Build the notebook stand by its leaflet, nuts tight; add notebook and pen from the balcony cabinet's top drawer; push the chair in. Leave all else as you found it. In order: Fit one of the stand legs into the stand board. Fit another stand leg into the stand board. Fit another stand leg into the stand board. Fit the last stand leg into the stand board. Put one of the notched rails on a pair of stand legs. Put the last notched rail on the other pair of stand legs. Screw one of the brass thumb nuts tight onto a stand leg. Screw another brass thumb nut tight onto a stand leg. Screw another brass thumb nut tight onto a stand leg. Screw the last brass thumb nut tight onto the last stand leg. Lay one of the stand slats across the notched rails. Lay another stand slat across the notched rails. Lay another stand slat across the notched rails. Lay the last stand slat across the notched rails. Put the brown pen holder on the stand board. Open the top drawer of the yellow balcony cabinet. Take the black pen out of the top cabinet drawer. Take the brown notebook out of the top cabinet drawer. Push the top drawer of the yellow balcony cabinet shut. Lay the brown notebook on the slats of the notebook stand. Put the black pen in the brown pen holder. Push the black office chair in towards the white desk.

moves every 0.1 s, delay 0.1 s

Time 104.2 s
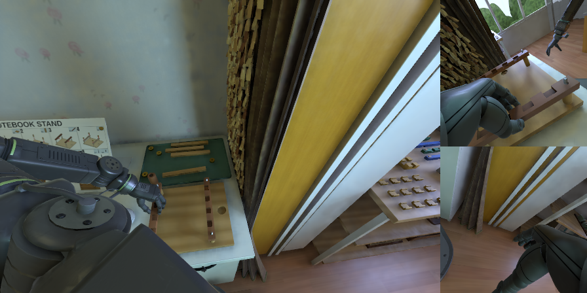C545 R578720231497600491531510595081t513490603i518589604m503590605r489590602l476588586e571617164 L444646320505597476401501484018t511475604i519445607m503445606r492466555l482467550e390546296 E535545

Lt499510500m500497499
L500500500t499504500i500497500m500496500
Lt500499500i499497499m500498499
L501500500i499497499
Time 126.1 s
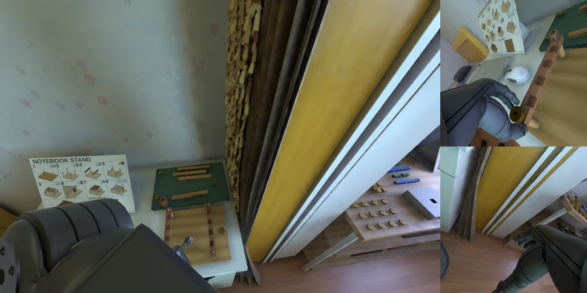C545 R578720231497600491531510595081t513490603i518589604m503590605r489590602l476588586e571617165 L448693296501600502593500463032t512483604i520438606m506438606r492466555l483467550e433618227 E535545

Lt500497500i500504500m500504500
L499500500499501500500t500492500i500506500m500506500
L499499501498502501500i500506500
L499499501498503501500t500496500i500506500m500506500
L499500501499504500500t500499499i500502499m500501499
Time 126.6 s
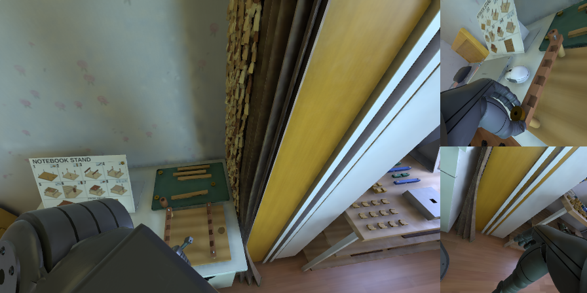C545 R578720231497600491531510595081t513490603i518589604m503590605r489590602l476588586e571617165 L447693296500600501592500462022t512478605i520444606m505443606r492466555l483467550e433618227 E535545

L499500501500505500500t501494499i499503499m500503499r500500499
L499500500500507500500t501488497i499504498m500504498r500500497l500500498
L499500500500515500500t501490498m500503499e481492503
L499500501500524500500t501489497m500503499
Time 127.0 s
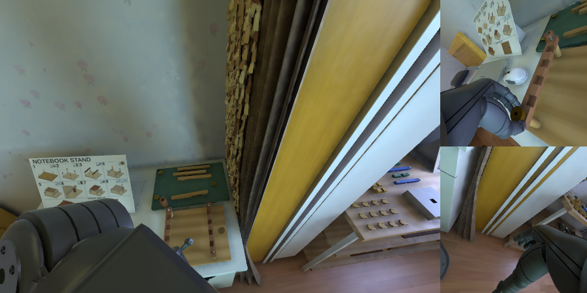C545 R578720231497600491531510595081t513490603i518589604m503590605r489590602l476588586e571617165 L447693295500600500590500456018t513478604i520446605m506447605r492466554l482467549e431617228 E535545

L499500501500536500500t501488497i499505499r500500498l501500498e453479514
L499500501500544500500t501486496i499506499m499504499r500500498e444473522
L499500501500550500500t500484495i499507498m499505498r500500498l501500498e436468534
L499500501500553499500i499508498r500500498l500500498
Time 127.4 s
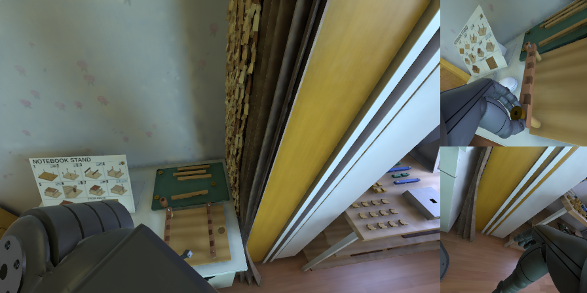C545 R578720231497600491531510595081t513490603i518589604m503590605r489590602l476588586e571617165 L447693296499600501568501427017t513477604i519446605m505448604r492466551l483467547e420612231 E535545

L499500500499556499500t500484495r500500498e443464545
L499500500499557499500r500500498l500500498
L500500500499559500500r500499498l500499499e456465553
L500500500500560500500i499508497l500499499
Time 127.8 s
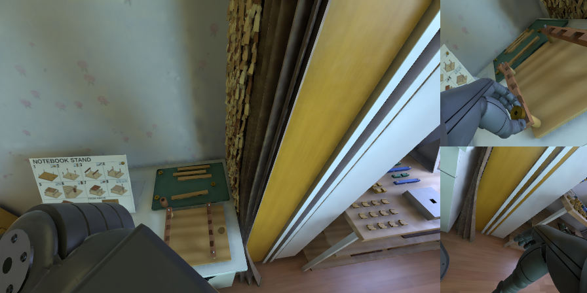C545 R578720231497600491531510595081t513490603i518589604m503590605r489590602l476588586e571618165 L447693296500600501516501401017t513477604i519446605m505448604r492466549l482467544e402602243 E535545

L499500500500560500500e469468559
L499500500499561500500
L499500500499560500500t499485495r499499499l500499499
L500499500499559500500
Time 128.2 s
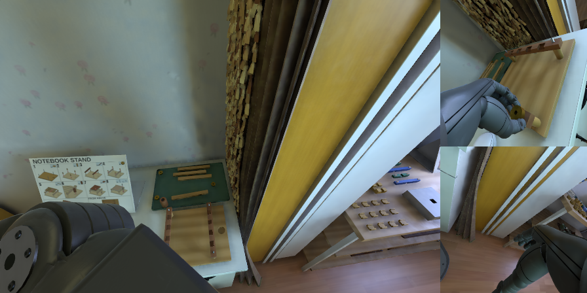C545 R578720231497600491531510595081t513490603i518589604m503590605r489590602l476588586e571617165 L448693296500600501453501412017t513476604i519446605m505448604r492465548l482466544e392592260 E535545

L499500499499558500500
L499500499499558500500
L499500499499558501500
L499499499500559501500
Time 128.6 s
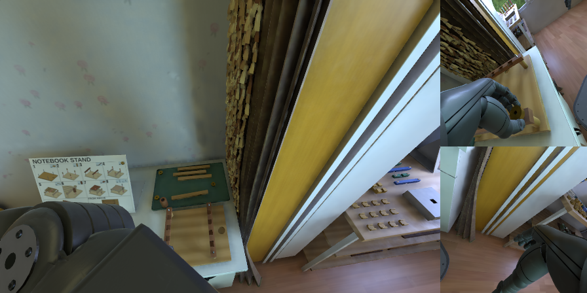C545 R578720231497600491531510595081t513490603i518589604m503590605r489590602l476588586e571617164 L448693295501600501410501456017t512476604i519446605m505447604r491465547l482465543e389588271 E535545

L499499499500558501500
L499499500500556500500
L499499500499554500500
L499499500499552500500
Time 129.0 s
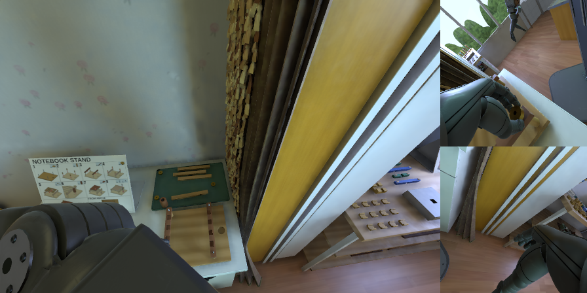C545 R578720231497600491531510595081t513490603i518589604m503590605r489590602l476588586e571617164 L448693295500600501401500516017t511476604i519446605m504447604r491465547l482465543e390589277 E535545

L499499500500552500500
L499499500500552501500
L499499500500553501500
L499499500500554501500
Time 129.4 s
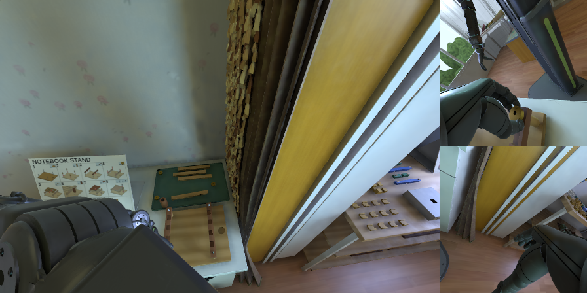C545 R578720231497600491531510595081t513490603i518589604m503590605r489590602l476588586e571617164 L448693295501600501425500567017t510476604i519446605m504447604r491465547l482465543e394590288 E535545

L499499500500556501500t503486496r500499499
L499499500500558500500
L499500500500560501500
L499500500500560501500e523516522
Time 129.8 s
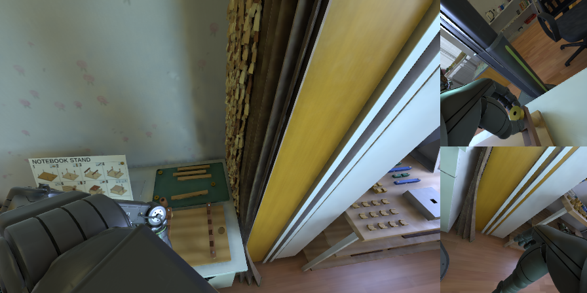C545 R578720231497600491531510595081t513490603i518589604m503590605r489590602l476588586e571617164 L447693295501600500477500597017t511476604i519446605m504447604r491464547l482465543e399595296 E535545

L499499500500554501500e522510525
L499499500500543501500e519505525
L499499500500528501500
hold
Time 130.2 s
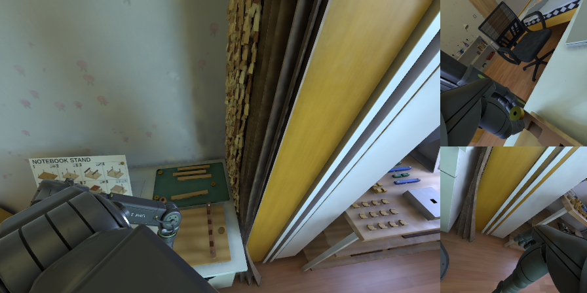C545 R578720231497600491531510595081t513490603i518589604m503590605r489590602l476588586e570617164 L447693295500600500533500594017t511476604i519447605m504447604r491464547l482465543e406599303 E535545

hold
hold
hold
L499500500500498500500t502488497i499506498m500504498
L499500500500494499500t501496499i500502499m500501499e500494505
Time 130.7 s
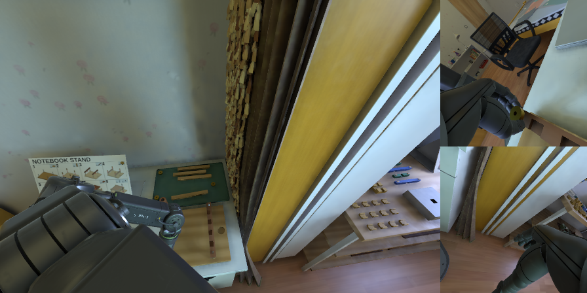C545 R578720231497600491531510595081t513490603i518589604m503590605r489590602l476588586e571617164 L447693295500600500541500591017t511476604i519447605m504447604r491464547l482465543e407600305 E535545

L499499500500484499500t500501500i500499500m500499500
L499499500500473500500t500501500i500499500m500499500
L500499499500455500500t500502500i500498500m500498500
L500500499500441500500t501502500i500497500m500498500
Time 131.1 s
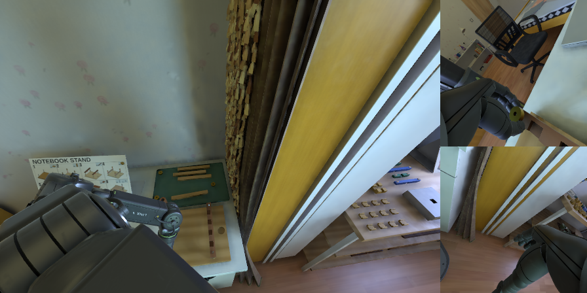C545 R578720231497600491531510595081t513490603i518589604m503590605r489590602l476588586e571617164 L447693295500600500530500596020t510478604i519445605m504446604r491464547l482465543e407598306 E535545

L500500500500431499500t501504500i500495500m500495500r500501501l500500501
L500500501500428499500t502504500m500494501l501502502
L500499502500430499500t502503500i500496501m501495501r500502505l500501504
L500499502500433500500t501501500r500501504l500501503
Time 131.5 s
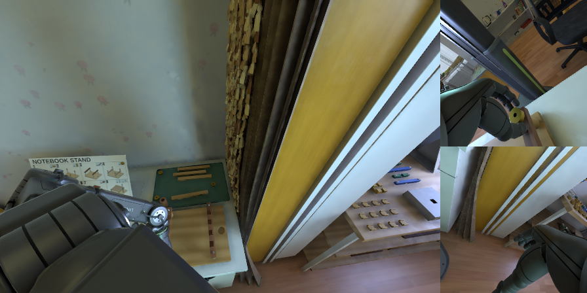C545 R578720231497600491531510595081t513490603i518589604m503590605r489590602l476588586e571617164 L448693295500600500465500594028t511482604i519441605m504441604r491465548l482466544e401591304 E535545

L500499502500437500500
L500500502501440500500r500500502l501500504
L499500502501444501500
L498501501501446501500r500500502
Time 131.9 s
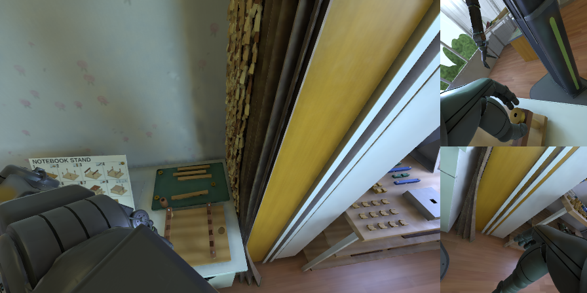C545 R578720231497600491531510595081t513490603i518589604m503590605r489590602l476588586e571617164 L448693295501600499414501551032t512483604i519439606m505439605r491466552l482467547e396585300 E535545

L498501501500447501500r500500502l500500501
L497500500500445501500
L497500501501442501500r500500502
L496499501501437501500
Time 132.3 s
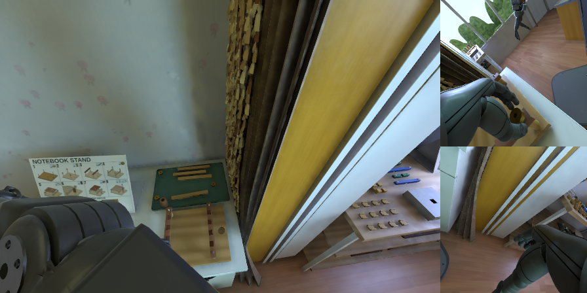C545 R578720231497600491531510595081t513490603i518589604m503590605r489590602l476588586e571617164 L449693295501600499400501496032t512483604i519439606m505439605r492466554l482467550e391585286 E535545

L496499501501431501500
L496499501500426501500e525526388
L496500500500422501500e544531385
L496500499500420501500e563534391
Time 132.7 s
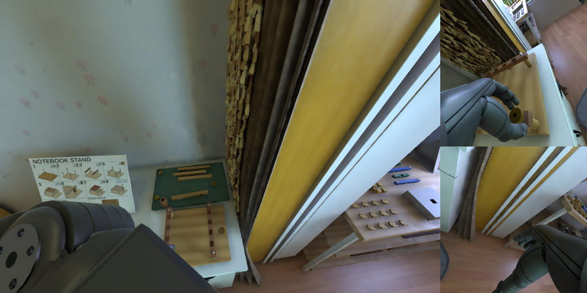C545 R578720231497600491531510595081t513490603i518589604m503590605r489590602l476588586e571617165 L449693296501600500426501433032t512483604i519439606m505439605r492466555l482467550e392591257 E535545

L497500499500419501500e570535412
L497500499500420501500e565533441
L498500499500423501500e551533472
L498500500500426501500e538533496
